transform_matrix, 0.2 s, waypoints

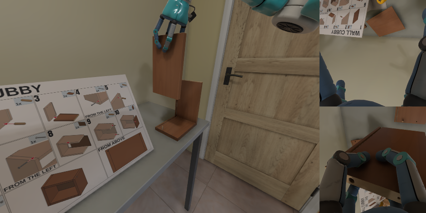R 503 -325 356, 42 9 -90, -78 55 -30, 19, tips 0 -15 122, 15 0 123, 0 18 123, -18 0 122. L 396 328 384, 38 -44 -82, -53 63 -57, 126, tips 0 83 118, 99 0 106, 0 -83 117, -95 0 109. Base. Head -35 22. Camera 152 -54 314, 76 -54 -38, -58 -81 0
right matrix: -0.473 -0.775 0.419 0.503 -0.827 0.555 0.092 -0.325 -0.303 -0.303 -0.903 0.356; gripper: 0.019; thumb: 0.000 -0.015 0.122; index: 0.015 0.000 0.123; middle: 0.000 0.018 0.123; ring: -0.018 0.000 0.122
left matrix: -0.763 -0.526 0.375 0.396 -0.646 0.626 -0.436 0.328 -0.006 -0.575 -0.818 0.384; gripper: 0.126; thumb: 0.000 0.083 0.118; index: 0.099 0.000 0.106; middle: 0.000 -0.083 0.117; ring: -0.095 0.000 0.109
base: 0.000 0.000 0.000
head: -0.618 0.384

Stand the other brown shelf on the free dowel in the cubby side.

right matrix: -0.475 -0.774 0.418 0.503 -0.826 0.556 0.092 -0.325 -0.304 -0.301 -0.904 0.303; gripper: 0.004; thumb: 0.001 0.008 0.107; index: -0.017 0.007 0.099; middle: 0.005 -0.018 0.094; ring: 0.017 0.008 0.093
left matrix: -0.763 -0.526 0.376 0.396 -0.647 0.626 -0.436 0.328 -0.006 -0.575 -0.818 0.384; thumb: 0.000 0.083 0.117; middle: 0.000 -0.084 0.117; ring: -0.098 0.000 0.106
